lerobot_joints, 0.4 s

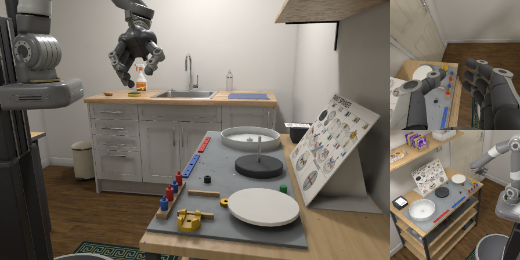R joints 23 5 17 134 -86 71 -143, 412 -258 371, -2 -78 -62, -96 18 -20, 41, tips 0 -33 175, 30 31 178, 0 31 178, -30 31 178. Torso joints 893. Base. Camera 468 -1102 416, 12 96 -25, 99 -12 -2
{"j1.pos": 22.9, "j2.pos": 4.9, "j3.pos": 16.8, "j4.pos": 134.4, "j5.pos": -86.3, "j6.pos": 70.7, "j7.pos": -143.3, "grip.pos": 27, "thumb_x.pos": 0.0, "thumb_y.pos": -33.0, "thumb_z.pos": 175.4, "index_x.pos": 30.3, "index_y.pos": 31.0, "index_z.pos": 177.7, "middle_x.pos": 0.0, "middle_y.pos": 31.0, "middle_z.pos": 177.7, "ring_x.pos": -30.3, "ring_y.pos": 31.0, "ring_z.pos": 177.7, "t1.pos": 893.4, "forward.pos": 0.0, "left.pos": 0.0, "turn_left.pos": 0.0}

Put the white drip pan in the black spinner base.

{"j1.pos": 23.0, "j2.pos": 4.8, "j3.pos": 16.8, "j4.pos": 134.5, "j5.pos": -86.3, "j6.pos": 70.5, "j7.pos": -143.3, "grip.pos": 28, "thumb_x.pos": 0.0, "thumb_y.pos": -33.9, "thumb_z.pos": 175.6, "index_x.pos": 30.3, "index_y.pos": 31.7, "index_z.pos": 177.8, "middle_x.pos": 0.0, "middle_y.pos": 31.7, "middle_z.pos": 177.8, "ring_x.pos": -30.3, "ring_y.pos": 31.7, "ring_z.pos": 177.8, "t1.pos": 893.4, "forward.pos": 0.0, "left.pos": 0.0, "turn_left.pos": 10.5}
